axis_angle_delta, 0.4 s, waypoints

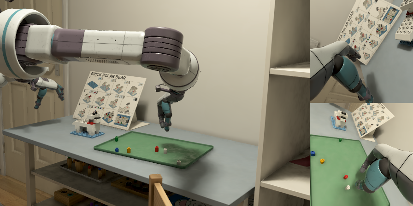R 541 -540 126, 0 0 -100, 77 63 0, 14, tips 21 33 153, 23 81 155, 8 54 93. L 679 148 142, 40 26 -88, -84 48 -24, 119, tips 22 14 152, 30 -130 154, 6 -130 154. Camera -1048 -1081 567, 92 34 -20, 35 -94 3

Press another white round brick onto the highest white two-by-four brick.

right position: -0.5 -2.0 -6.6; rotation: -0.49 0.36 0.79 0.3; gripper: 1.3; thumb: 0.0 0.1 0.0; index: 0.0 0.1 0.0; middle: 0.0 0.0 0.0
left position: 0.0 0.0 0.0
